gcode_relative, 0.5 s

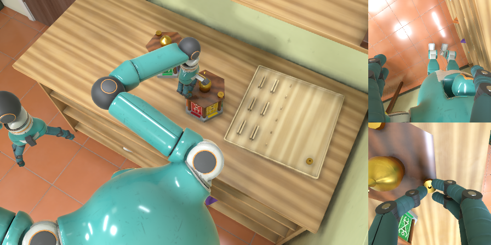R 389 -358 163, -2 4 -100, -44 89 4, 6, tips 0 -12 145, 12 11 147, -12 11 146. L 300 146 376, 0 0 -100, 0 -100 0, 126, tips 0 75 145, 12 -74 147, -12 -74 147. Base. Camera -225 -51 1257, 41 -19 -89, -47 -88 -3

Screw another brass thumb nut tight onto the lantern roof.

T1 G91 G1 X1.3 Y0.2 Z0.1 A0.1 B0.0 C61.4 S5.8
